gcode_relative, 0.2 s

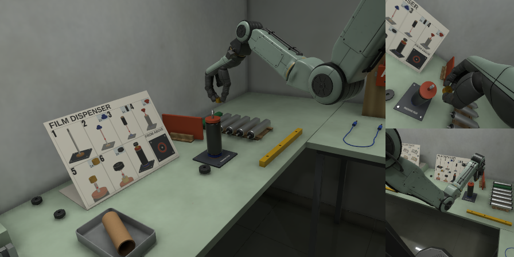R 606 339 239, 1 0 -100, 69 72 1, 16, tips 20 38 148, 31 72 150, 8 73 150, -13 52 68. Camera -444 449 538, 93 0 -37, -3 -100 -8

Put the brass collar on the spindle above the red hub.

G91 G1 X-15.7 Y16.6 Z1.4 A0.0 B0.2 C2.7 S0.5
